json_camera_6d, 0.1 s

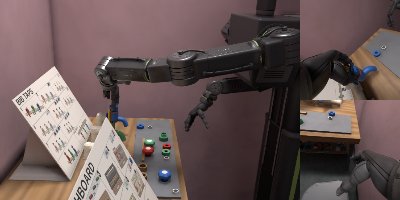R 216 128 1452, 6 97 -23, -89 16 43, 81, tips 13 -10 103, 18 89 104, 3 90 105, -11 90 102, -24 88 86. L -143 23 1260, -3 94 33, -2 33 -94, 26, tips 14 -20 104, 20 -58 105, 4 -59 104, -8 -36 47, -18 -35 43. Camera 570, 3 -94 -33
{"right": {"position": [0.216, 0.128, 1.452], "rotation": [-0.455, -0.174, -0.873, -0.888, 0.156, 0.432], "gripper": 0.081, "thumb": [0.013, -0.010, 0.103], "index": [0.018, 0.089, 0.104], "middle": [0.003, 0.090, 0.105], "ring": [-0.011, 0.090, 0.102], "little": [-0.024, 0.088, 0.086]}, "left": {"position": [-0.143, 0.023, 1.260], "rotation": [0.999, 0.032, -0.013, -0.023, 0.334, -0.942], "gripper": 0.026, "thumb": [0.014, -0.020, 0.104], "index": [0.020, -0.058, 0.105], "middle": [0.004, -0.059, 0.104], "ring": [-0.008, -0.036, 0.047], "little": [-0.018, -0.035, 0.043]}}

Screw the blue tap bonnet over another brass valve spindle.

{"right": {"position": [0.216, 0.128, 1.452], "rotation": [-0.455, -0.173, -0.873, -0.888, 0.156, 0.432], "gripper": 0.081, "thumb": [0.013, -0.010, 0.103], "index": [0.018, 0.089, 0.104], "middle": [0.003, 0.090, 0.105], "ring": [-0.011, 0.090, 0.102], "little": [-0.024, 0.088, 0.086]}, "left": {"position": [-0.144, 0.024, 1.261], "rotation": [0.997, 0.002, 0.072, 0.068, 0.331, -0.941], "gripper": 0.027, "thumb": [0.014, -0.018, 0.104], "index": [0.020, -0.059, 0.105], "middle": [0.004, -0.060, 0.104], "ring": [-0.008, -0.036, 0.047], "little": [-0.018, -0.035, 0.043]}}
